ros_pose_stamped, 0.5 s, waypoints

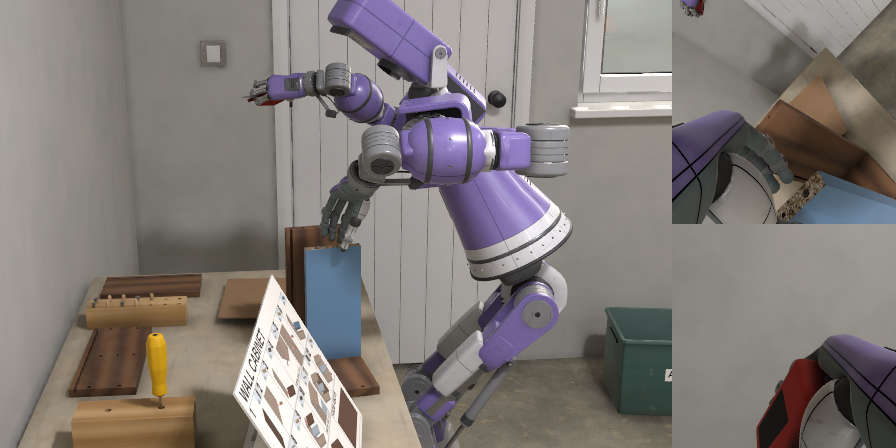R 539 -319 392, 66 -67 -34, 74 65 16, 33, tips 0 22 122, 25 65 125, 7 74 126, -14 66 121. L 217 429 256, 29 12 -95, -39 92 0, 36, tips 15 -21 125, 22 -72 125, 4 -72 125, -13 -73 121. Base. Camera -44 2050 791, 16 -94 -29, -99 -16 -1
right_pose: {position: {x: 0.5390, y: -0.3188, z: 0.3919}, orientation: {x: 0.379, y: 0.724, z: -0.176, w: 0.548}}
right_gripper: {position: 0.0330}
right_thumb: {thumb_x: -0.0001, thumb_y: 0.0215, thumb_z: 0.1217}
right_index: {index_x: 0.0249, index_y: 0.0650, index_z: 0.1245}
right_middle: {middle_x: 0.0067, middle_y: 0.0741, middle_z: 0.1261}
right_ring: {ring_x: -0.0138, ring_y: 0.0659, ring_z: 0.1213}
left_pose: {position: {x: 0.2166, y: 0.4289, z: 0.2558}, orientation: {x: -0.194, y: 0.968, z: 0.032, w: 0.154}}
left_gripper: {position: 0.0363}
left_thumb: {thumb_x: 0.0151, thumb_y: -0.0209, thumb_z: 0.1247}
left_index: {index_x: 0.0216, index_y: -0.0723, index_z: 0.1250}
left_middle: {middle_x: 0.0040, middle_y: -0.0721, middle_z: 0.1252}
left_ring: {ring_x: -0.0126, ring_y: -0.0729, ring_z: 0.1212}
base: {forward: 0.0000, left: 0.0000, turn_left: 0.000}

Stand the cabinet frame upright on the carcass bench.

right_pose: {position: {x: 0.5388, y: -0.3185, z: 0.3926}, orientation: {x: 0.379, y: 0.725, z: -0.176, w: 0.548}}
right_gripper: {position: 0.0181}
right_thumb: {thumb_x: 0.0125, thumb_y: 0.0704, thumb_z: 0.0989}
right_index: {index_x: 0.0199, index_y: 0.0378, index_z: 0.1115}
right_middle: {middle_x: 0.0055, middle_y: 0.0543, middle_z: 0.1186}
right_ring: {ring_x: -0.0107, ring_y: 0.0578, ring_z: 0.1192}
left_pose: {position: {x: 0.2168, y: 0.4285, z: 0.2742}, orientation: {x: -0.194, y: 0.968, z: 0.031, w: 0.154}}
left_gripper: {position: 0.0412}
left_thumb: {thumb_x: 0.0152, thumb_y: -0.0168, thumb_z: 0.1252}
left_index: {index_x: 0.0216, index_y: -0.0783, index_z: 0.1265}
left_middle: {middle_x: 0.0040, middle_y: -0.0756, middle_z: 0.1257}
left_ring: {ring_x: -0.0125, ring_y: -0.0704, ring_z: 0.1202}
base: {forward: -0.0002, left: 0.0002, turn_left: 0.000}
